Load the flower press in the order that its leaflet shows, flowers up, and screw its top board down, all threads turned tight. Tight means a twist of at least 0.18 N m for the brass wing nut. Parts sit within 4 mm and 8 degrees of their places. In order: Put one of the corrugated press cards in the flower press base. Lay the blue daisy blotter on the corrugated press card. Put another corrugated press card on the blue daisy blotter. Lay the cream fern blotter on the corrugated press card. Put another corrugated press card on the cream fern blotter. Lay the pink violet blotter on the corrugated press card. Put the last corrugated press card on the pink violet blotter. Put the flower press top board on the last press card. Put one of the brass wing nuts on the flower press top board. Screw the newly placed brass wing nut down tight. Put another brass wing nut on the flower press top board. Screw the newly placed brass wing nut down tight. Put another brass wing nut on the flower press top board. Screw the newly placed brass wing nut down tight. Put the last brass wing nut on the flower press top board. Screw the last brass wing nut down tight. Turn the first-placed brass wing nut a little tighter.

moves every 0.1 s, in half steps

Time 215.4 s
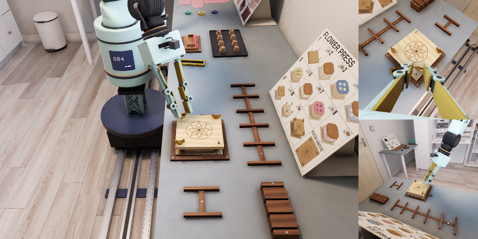C541 R494643435528586457417499444031e451466521

R488490513500514500500
R488502513502512502500
R492508510502508502500
hold
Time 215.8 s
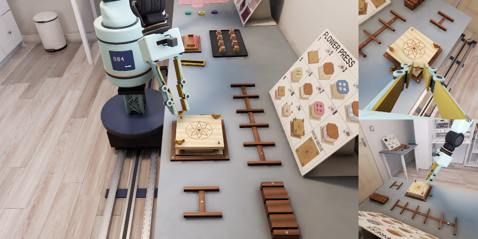C541 R492642437524586456413500451031e451464524

R498500502500502502500
hold
hold
hold
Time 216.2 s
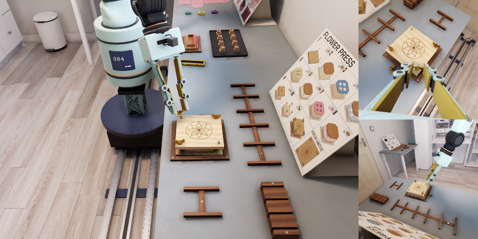C541 R492643437523587456413499451031e452464524

hold
R504508501
R505514503498500500500
R502514502
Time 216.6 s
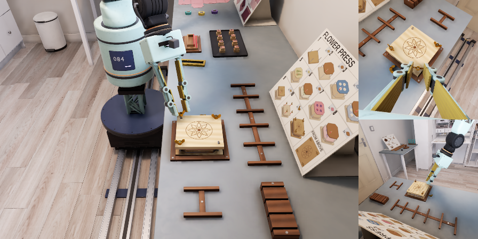C541 R493645437523587455413498451031e453465523

R500508500
R500506500
R500506500
R500504500
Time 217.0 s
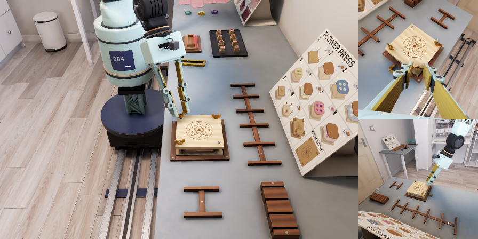C541 R492646437523586455413498451031e453466522

R500504500
R500502500
hold
hold
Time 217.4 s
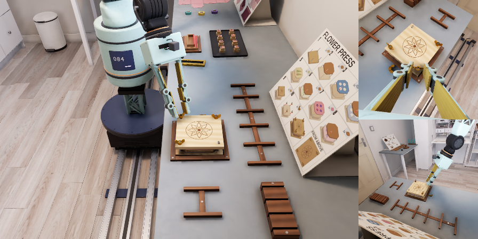C541 R492646437523586455413498451031e453467522

hold
R500500500500500500511
hold
hold
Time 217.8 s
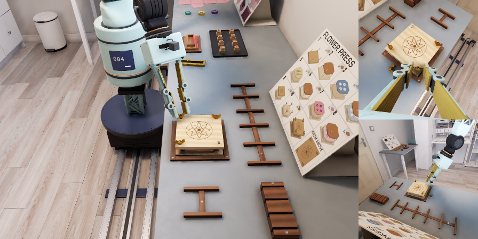C541 R492646437523586455413498451034e454467522

hold
hold
hold
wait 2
R500498500504492509500
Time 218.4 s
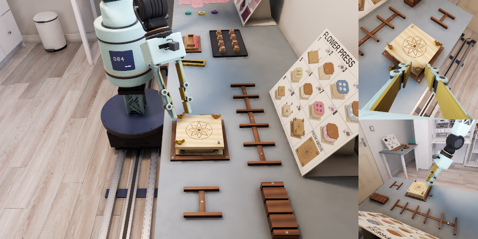C541 R493646437523586455413498451042e453467522

R502496498506484517500
R502496498508482519500
R502498498507484517500
R502498498507484517500
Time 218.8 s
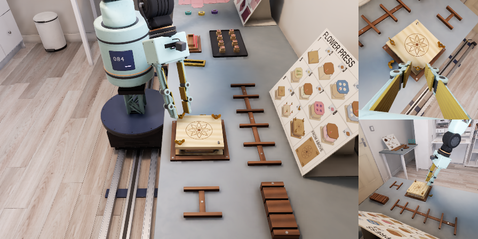C541 R493646437517591462420490441042e455466523

R501500496509480516500
R499502496514474518500
R502504498518470517500
R502504498518470517500
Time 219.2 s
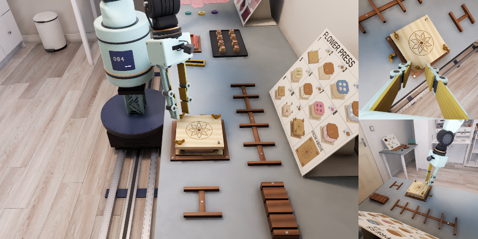C541 R493646437511596473434487426042e456468521

R501506496517470515500
R501506496517470513500
R499506496519470513500
R499506496518470511500
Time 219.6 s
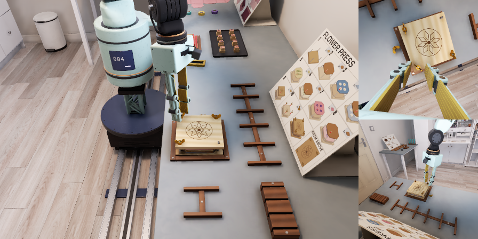C541 R493647436505599488454492411042e458473515

R501506496516474509500
R502504498514478507500
R502504498509486504500
R500502500505492503500
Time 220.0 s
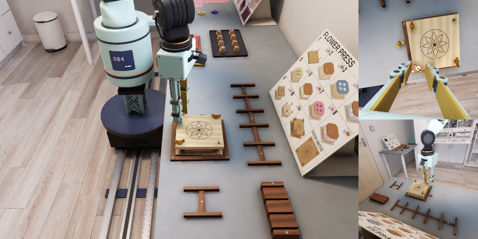C541 R493648435501600499470499405042e460478511

hold
hold
hold
R500500500500502500472
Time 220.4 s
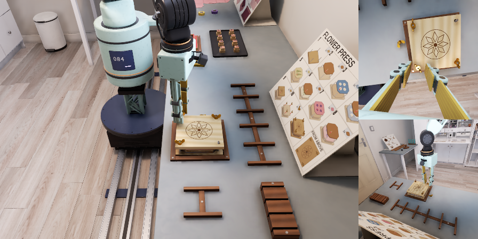C541 R493648435500600500471500404042e461478510

R500500500
R500500500500504500500
R500500500500510500500
R500500500500536500500
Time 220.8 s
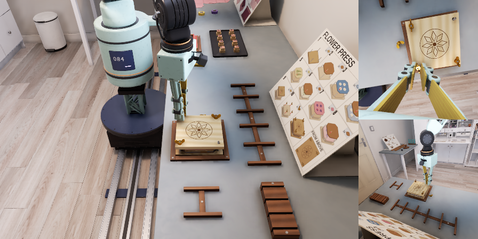C541 R493648435500600500464500407014e461478510

R500500500500566500500
R500500500500578500500
R500500500500580500500
R500500500500580500500
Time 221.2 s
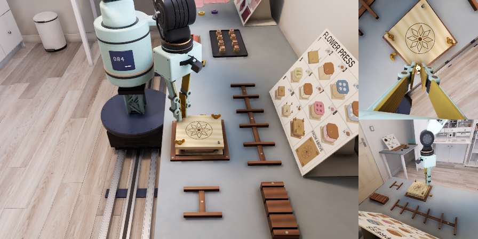C541 R493648435500600500419500442014e461478510

R500500500500580500500
R500500500500578500500
R500500500500578500500
R500500500500578500500
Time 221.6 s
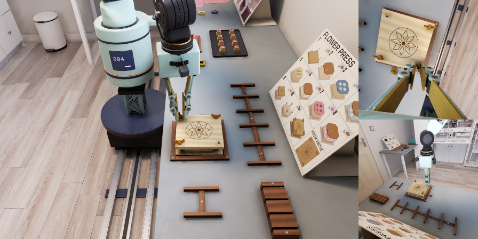C541 R493648435500600500400500491014e461478510

R500500500500580500500
R500500500500580500500
R500500500500578500500
R500500500500578500500
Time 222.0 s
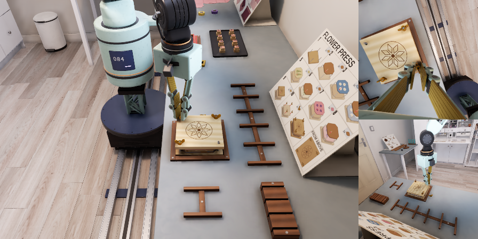C541 R493648435500600500417500555014e461478510

R500500500500578500500
R500500500500580500500
R500500500500580500500
R500500500500578500500
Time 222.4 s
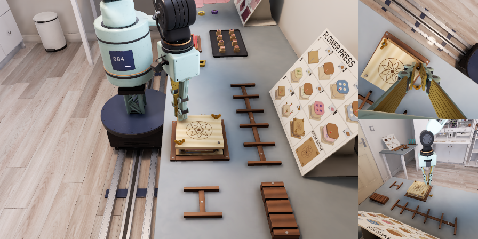C541 R493648435500600500456500590014e461479510

R500500500500578500500
R500500500500580500500
R500500500500580500500
R500500500500578500500
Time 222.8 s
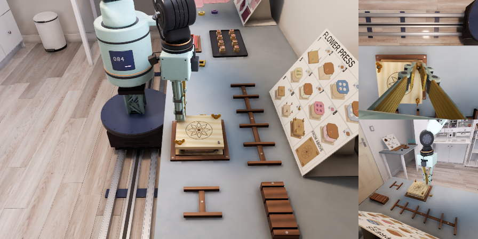C541 R493648435500600501523500597014e461479510

R500500500498578500500
R500500500498578500500
R500500500500578500500
R500500500500574500500
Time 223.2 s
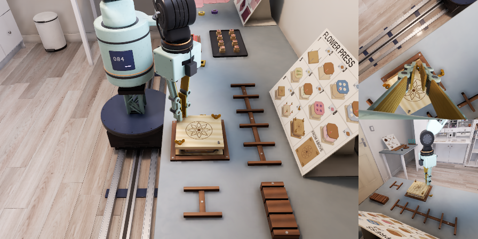C541 R493648435500600500573500568014e461478510

R500500500500546500500
hold
hold
hold
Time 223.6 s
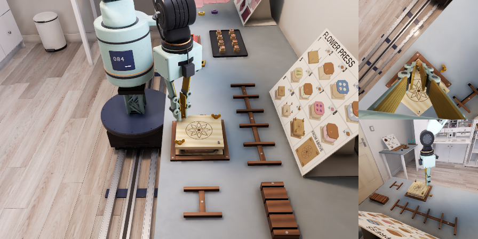C541 R493648435500600500582500558014e461478510

R500500500500466500524
R500500500500430500500
R500500500500418500500
R500500500500418500500
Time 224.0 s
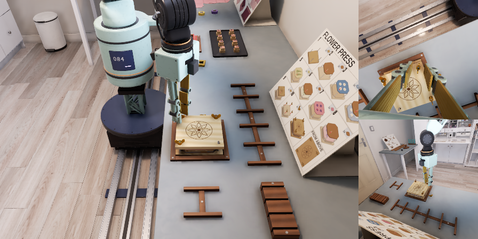C541 R493648435500600500545500589038e461478510

R500500500500418500500
R500500500500418500500
R500500500500418500500
R500500500500418500500
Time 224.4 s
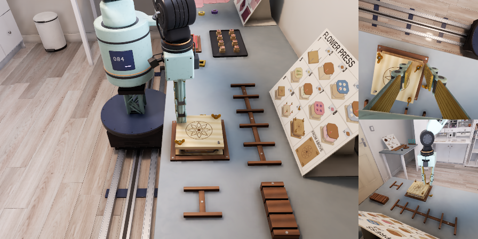C541 R493648435500600500484500599038e461478510

R500500500500420500500
R500500500500420500500
R500500500500418500500
R500500500500418500500
